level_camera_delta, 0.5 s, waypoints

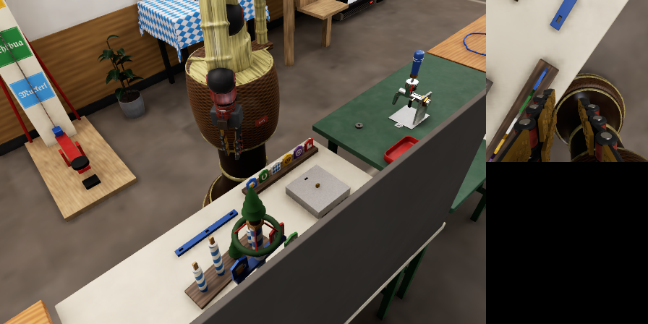R -121 816 903, -1 100 1, -96 -1 27, 28. Base. Camera 1012, -7 69 72, 99 10 0

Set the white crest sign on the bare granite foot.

R640550556499569500500
